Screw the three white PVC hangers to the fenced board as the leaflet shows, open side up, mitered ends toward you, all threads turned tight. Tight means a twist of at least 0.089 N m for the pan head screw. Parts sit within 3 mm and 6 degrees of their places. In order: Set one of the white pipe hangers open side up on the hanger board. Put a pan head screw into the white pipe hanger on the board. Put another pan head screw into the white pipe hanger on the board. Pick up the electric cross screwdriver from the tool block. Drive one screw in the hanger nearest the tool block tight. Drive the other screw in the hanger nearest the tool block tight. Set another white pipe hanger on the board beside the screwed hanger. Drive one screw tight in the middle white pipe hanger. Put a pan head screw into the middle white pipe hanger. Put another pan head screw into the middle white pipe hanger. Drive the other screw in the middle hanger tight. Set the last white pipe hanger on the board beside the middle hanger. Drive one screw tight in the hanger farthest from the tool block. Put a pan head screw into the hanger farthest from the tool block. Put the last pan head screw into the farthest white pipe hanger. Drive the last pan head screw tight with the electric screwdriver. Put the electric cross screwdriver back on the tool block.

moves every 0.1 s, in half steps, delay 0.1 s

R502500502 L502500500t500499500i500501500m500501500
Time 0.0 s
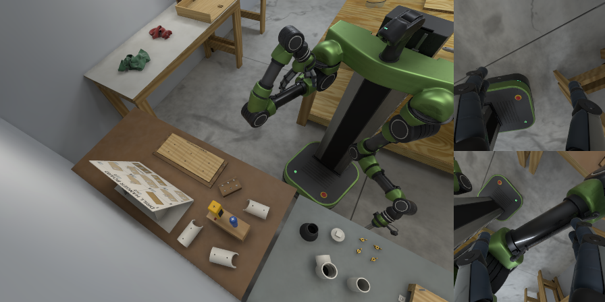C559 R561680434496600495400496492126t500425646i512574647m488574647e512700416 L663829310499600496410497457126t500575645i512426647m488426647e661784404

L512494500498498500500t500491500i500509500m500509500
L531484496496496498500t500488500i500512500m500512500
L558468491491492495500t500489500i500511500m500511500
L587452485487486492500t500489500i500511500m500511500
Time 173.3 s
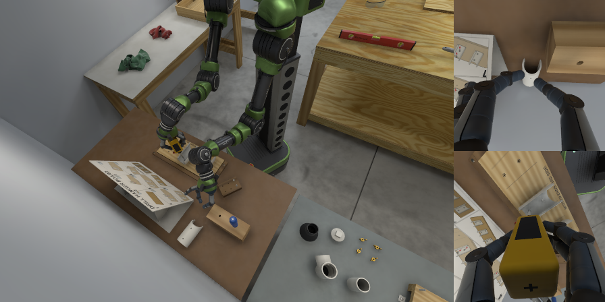C559 R414719391501600499590499544035t500474644i512527646m488527646e456695475 L446736322465582455579500439052t500516646i512484647m488411639e508718418

R501516504
hold
R501518504
hold
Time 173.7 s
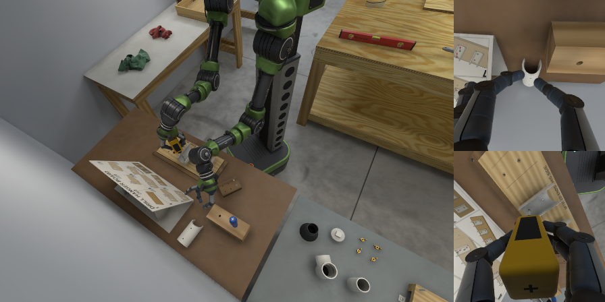C559 R414719391501600499590500545035t500474644i512527646m488527646e456695475 L446736322465582455579500439052t500516646i512484647m488411639e508718418

hold
hold
hold
R501518506
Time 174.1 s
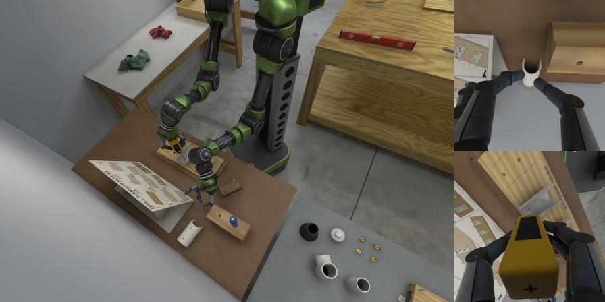C559 R414719391501600499590500545035t500474644i512527646m488527646e456695475 L446736322465582455579500439052t500516646i512484647m488411639e508718418

hold
hold
R501516504
R501516504
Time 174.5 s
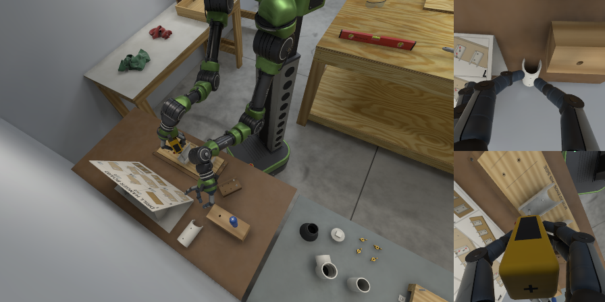C559 R414720391501600499590499545035t500474644i512527646m488527646e456695475 L446736322465582455579500439052t500516646i512484647m488411639e508718418

R501516504
R501516504
hold
R501516504
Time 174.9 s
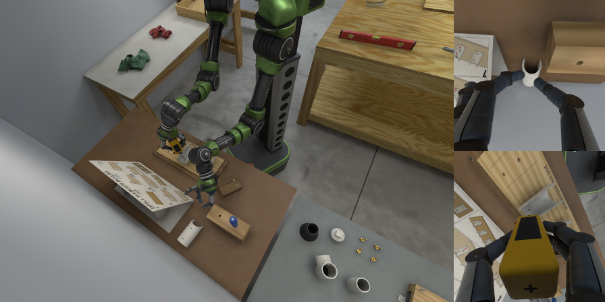C559 R414720391501600499590499545035t500474644i512527646m488527646e456695475 L446736322465582455579500439052t500516646i512484647m488411639e508718418

R501516506
R501518506
hold
hold
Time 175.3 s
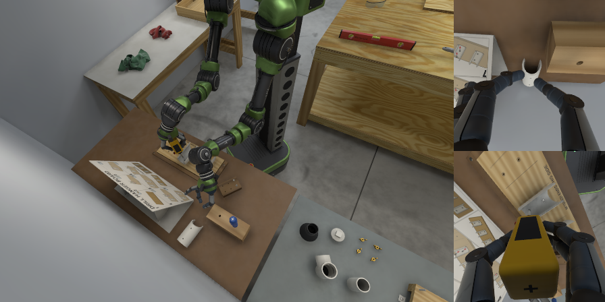C559 R414721391501600499590499545035t500474644i512527646m488527646e456695475 L446736322465582455579500439052t500516646i512484647m488411639e508718418

R501516504
R501516504
R501516504
R501516504
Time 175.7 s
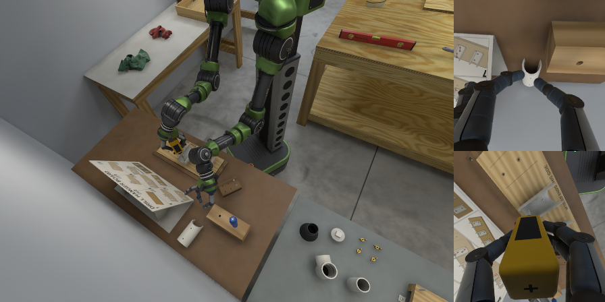C559 R414721391501600499590499545035t500474644i512527646m488527646e456696475 L446736322465582455579500439052t500516646i512484647m488411639e508718418

R501516504
R501518504
hold
hold
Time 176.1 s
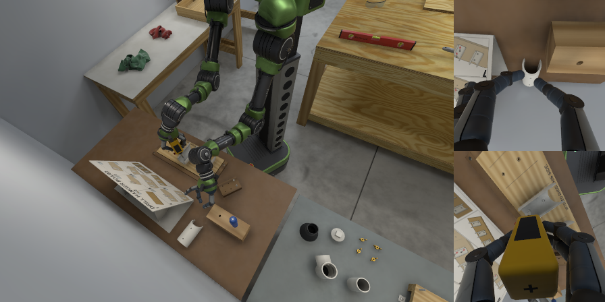C559 R414721391501600499589499545035t500474644i512526646m488527646e456696475 L446736322465582455579500439052t500516646i512484647m488411639e508718418

hold
hold
R501518504
hold
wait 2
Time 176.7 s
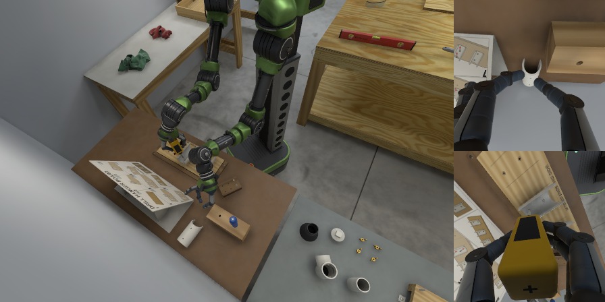C559 R414721391501600499589500546035t500474644i512526645m488527646e456696475 L446736322465582455579500439052t500516646i512484647m488411639e508718418

hold
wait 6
R501510506502492498500 Lt500523500i500478500m500550509
R501504506502482498500 Lt500531500i500470500m500543508
R501500506500482498500
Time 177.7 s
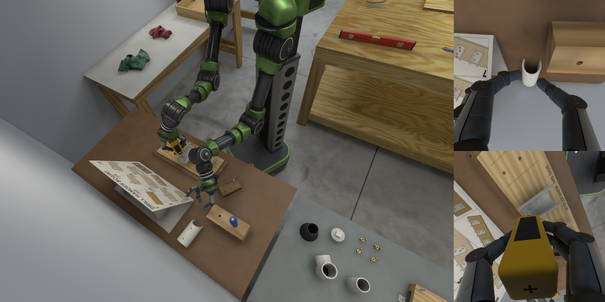C559 R414721391501600499588499548035t500474644i512526645m488527646e456696475 L446736322465582455579500439055t500527646i512474647m488435647e508718418

R501494506500488500500 Lm500509499
R501484504
R501472504
R502454502
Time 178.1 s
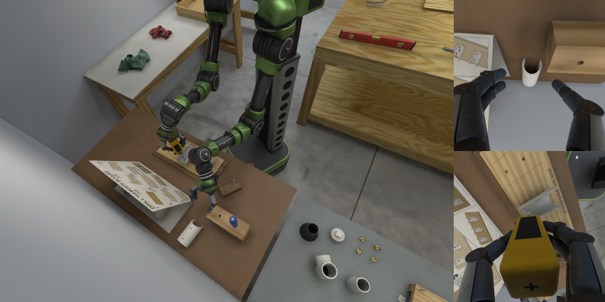C559 R414721391502600500584499554035t500474644i512526646m488527646e456696476 L446736322465582455579500439075t500547646i512455647m488453647e508718418

R499436504
R492416513500502500500
R478406528500506500500
R455424553500512500500
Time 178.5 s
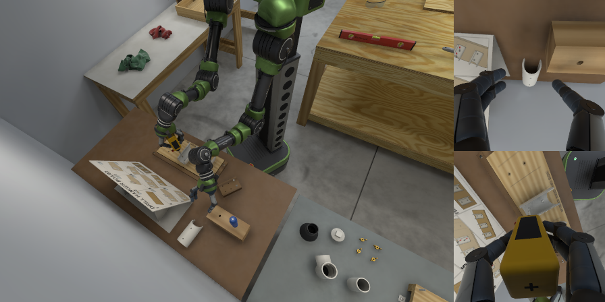C559 R413712391502600500585499553035t500474644i512526646m488527646e455694474 L446736322465582455579500439076t500547646i512454647m488454647e508718418

R432450578500518500500
R415478598502522500500
R408490607502522500500 L500496502
R406494609502524500500 L491490489
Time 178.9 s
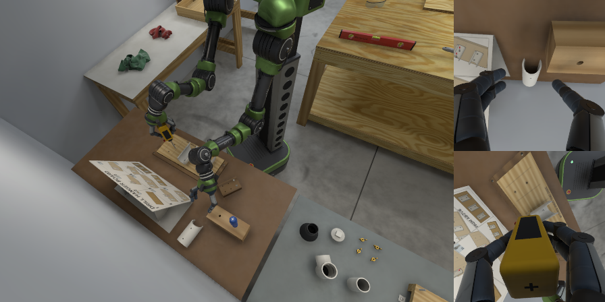C559 R403704402502600500589499546035t500474644i512526646m488527646e450694476 L446736322465582455579500439076t500547646i512454647m488454647e508718418

R406496609502524500500 L482486469
R406498609502524500500 L465490443
R406498609502524502500 L453502424
R405498611502524502500 L452520421
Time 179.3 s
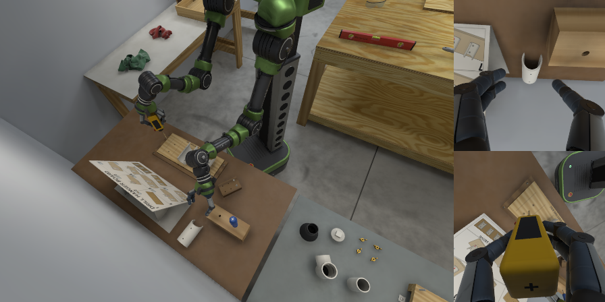C559 R389704419502600500594499534035t500474644i512526646m488527646e444697483 L443735317465582455579500439076t500547646i512454647m488454647e506717414

R405496611500524502500 L458534432
R405496611500524500500 L470538450
R408496609500524500500 L478534465500498502500
R417496600502522500500 L487526476
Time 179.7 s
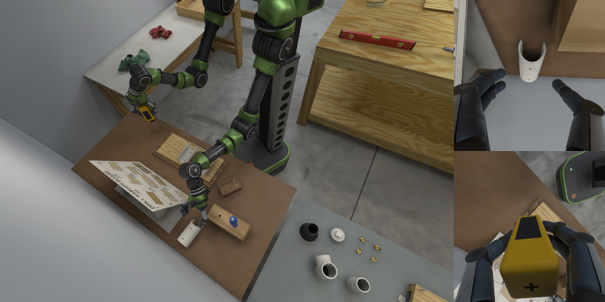C559 R374704435501600500598499522035t500474644i512526646m488527646e437700490 L436740306465582455579500439076t500547646i512454647m488454647e499711406

R426496587502518500500 L490518485
R443496569502514502500 L495512491
R457496553502510502500
R474496533
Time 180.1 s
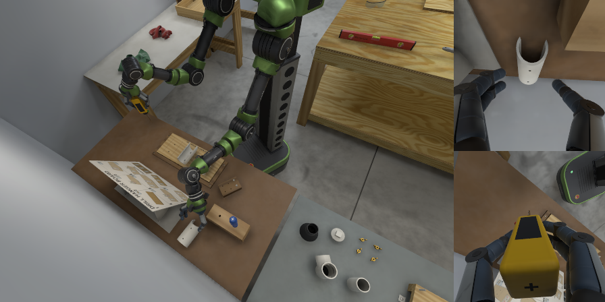C559 R363704448501600501599499512035t500474644i512526646m488527646e432700496 L434743303465582455579500439076t500547646i512454647m488454647e497709404

R488496519500504500500
hold
L502498502
hold
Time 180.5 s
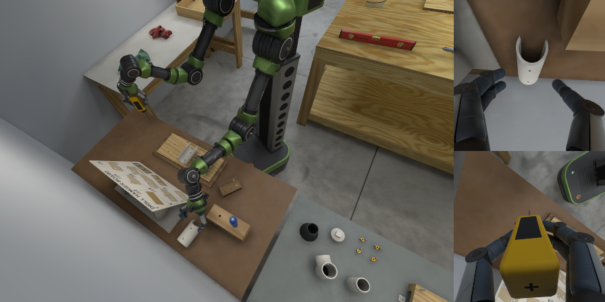C559 R361704451501600501599499510035t500474644i512526646m488527646e430700498 L434743303465582455579500439076t500547646i512454647m488454647e497709403

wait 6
L497516496
L491534489
L484554482
L483564478
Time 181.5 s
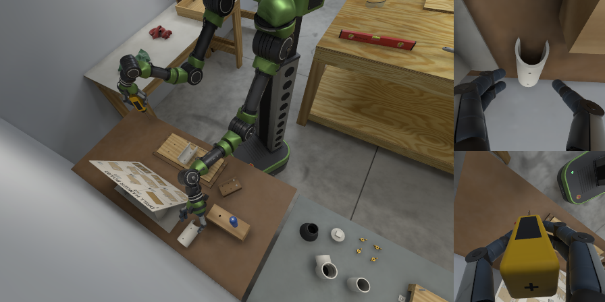C559 R361704451501600501599499510035t500474644i512526646m488527646e430700498 L434745302465582455579500439076t500547646i512454647m488454647e497708403

L484562480
L488550484
L491538489
R501496504 L493524493
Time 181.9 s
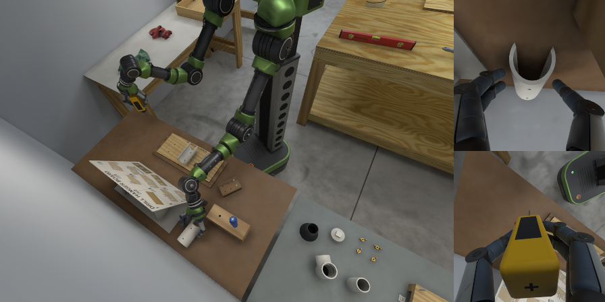C559 R361704451501600501599499510035t500474644i512526646m488527646e430700498 L431756298465582455579500439076t500547646i512454647m488454647e494706400

L497514496
hold
hold
hold
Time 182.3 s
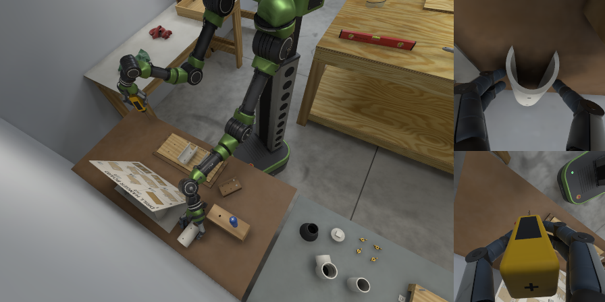C559 R361704451501600501599499510035t500474644i512526646m488527646e430700498 L430758297465582455579500439076t500547646i512454647m488454647e493704398

hold
Lt500492500i500508500m500508500
Lt500488500i500512500m500512500
Lt500488500i500512500m500512500
Lt500499500i500501500m500501500
Lt500496499i500503499m500502499
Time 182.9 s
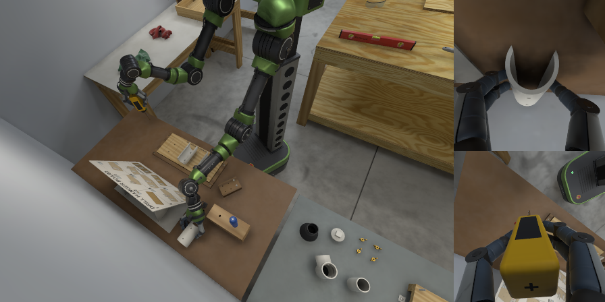C559 R361704451501600501599499510035t500474644i512526646m488527646e430700498 L430758297465582455579500439057t500537646i512463647m488463647e493704398

Lt500491498i500506499m500505499
Lt500488498i500509499m500508499
Lm500508499
L501490504t500488498i500512499m500511499
L501480504
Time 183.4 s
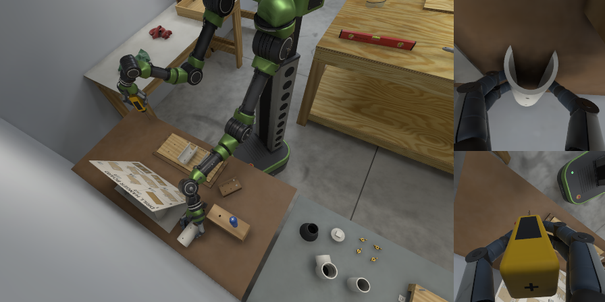C559 R361704451501600501599499510035t500474644i512526646m488527646e430700498 L430759297465582455579500439055t500535645i512463646m488464646e493704398

L501462504498500500500
L501446504498500502500
L507434509493494511500
L516428520484486528500
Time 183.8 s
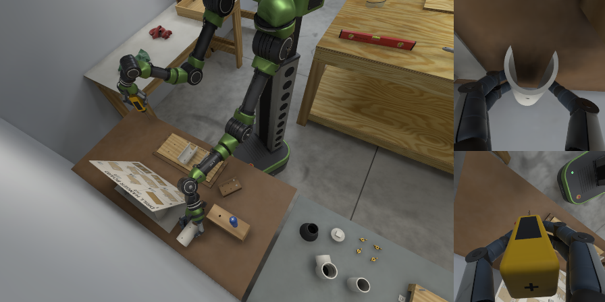C559 R361704451501600501599499510035t500474644i512526646m488527646e430700498 L430755298465582454579500439054t500535645i512464647m488464647e493704399

L524430531476478545500
L529432542473472557500
L532436548474470565500
L530438552477468568500
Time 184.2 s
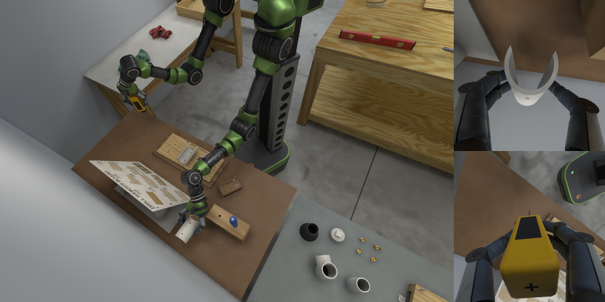C559 R361704451501600501599499510035t500474644i512526646m488527646e430700498 L432744301455570444584510446054t500535645i512464647m488464647e500711406

L527440556479470570500
L525442560483470570500
L522446565485472573500
L518448567489472573500
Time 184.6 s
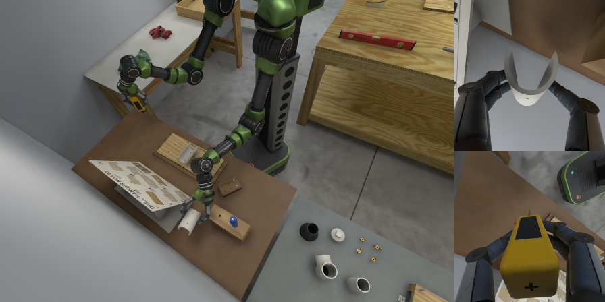C559 R361704451501600501599499510035t500474644i512526646m488527646e430700498 L436736307446548431584532456054t500535645i512464647m488464647e510719418

L513452570491474573500
L509456574494476576500
L505460575496478576500
L500462579498478576500
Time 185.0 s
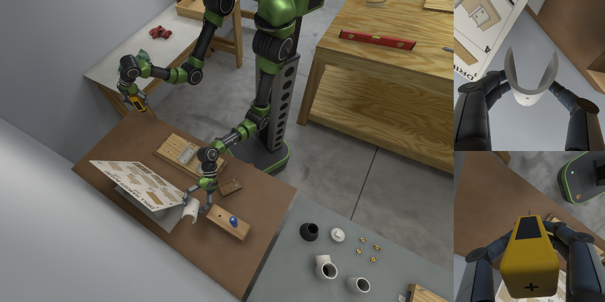C559 R361704451501600501599499510035t500474644i512526646m488527646e430700498 L438727318444519419569564467054t500535645i512464647m488464647e518723429

L498468580502480577500
L493472584504480577500
L489476585507482575500
L483480587511484576500
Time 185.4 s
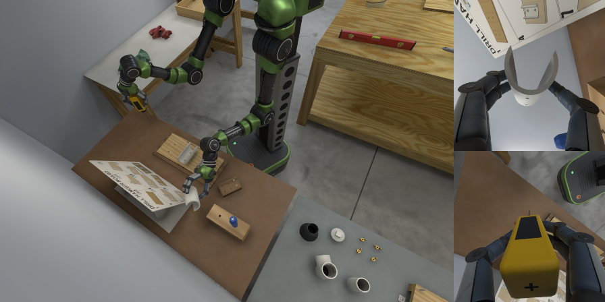C559 R361704451501600501599499510035t500474644i512526646m488527646e430700498 L438722328449500414546585473054t500535645i512464647m488464647e524724437

L479482588513486576500
L476488592517486577500
L472490593519486575500
L468496597523488573500
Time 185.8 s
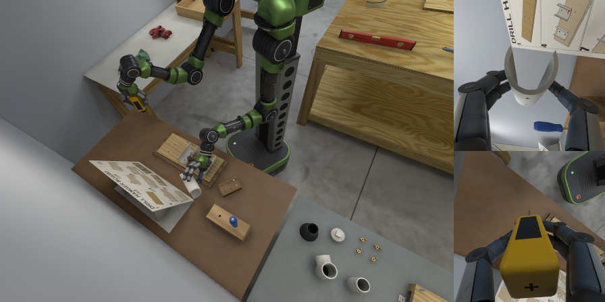C559 R361704451501600501599499510035t500474644i512526646m488527646e430700498 L436719341460487409511598481054t500535645i512464647m488464647e529725441

L463498598527490572500
L461502600529492572500
L459506602533492571500
L455510603536492569500
